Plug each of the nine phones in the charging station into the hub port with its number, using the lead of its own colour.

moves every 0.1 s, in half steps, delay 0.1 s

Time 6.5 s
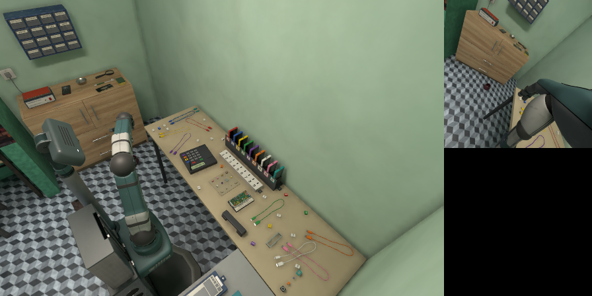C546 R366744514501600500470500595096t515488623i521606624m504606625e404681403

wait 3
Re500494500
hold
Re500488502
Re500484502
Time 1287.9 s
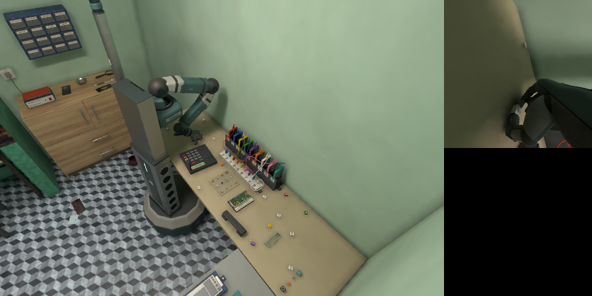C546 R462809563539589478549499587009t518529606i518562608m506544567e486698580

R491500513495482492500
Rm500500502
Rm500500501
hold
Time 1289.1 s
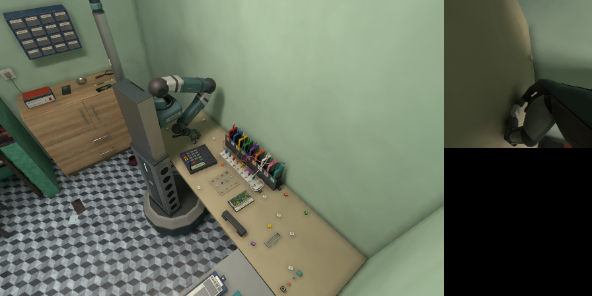C546 R460809566548586481536500593022t516520607i517571608m506544571e482701585

Rt500500499
hold
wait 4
R500496500498500502500
R502480502486500520500
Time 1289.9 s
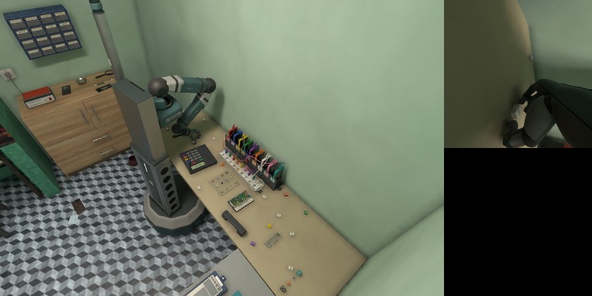C546 R460809566548586481536500593025t516519606i516574608m506544574e482700585

R504464502474502539500
R510454499473512549500
R516452496475522551500
R520456496479528546500
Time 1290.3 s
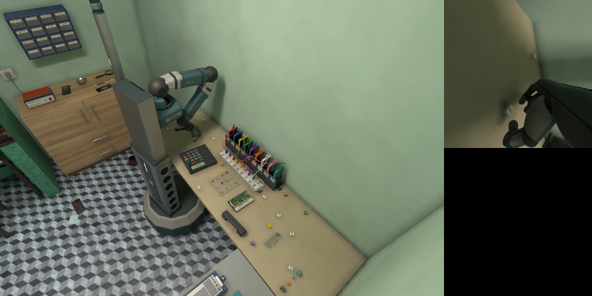C546 R461803566526591468537522590025t516519606i516574608m506544574e485677586

R520460496484528538500
R516470496497524514500
R512480497509516493500
R506488497509508487500
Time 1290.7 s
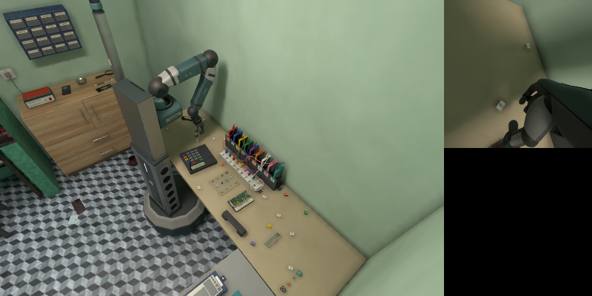C546 R463794565496590457545539580025t516519606i516574608m506544574e485654580

R504494498505504491500
hold
hold
hold
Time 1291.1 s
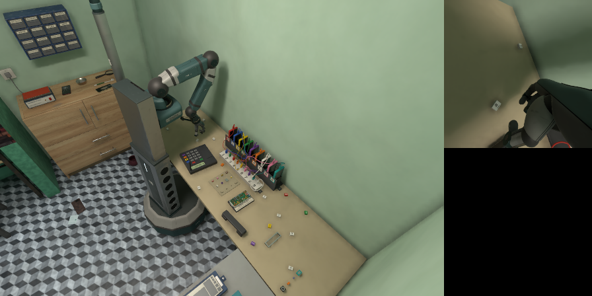C546 R464793565500592462551533580025t516519606i516574608m506544574e486654579

hold
hold
hold
hold
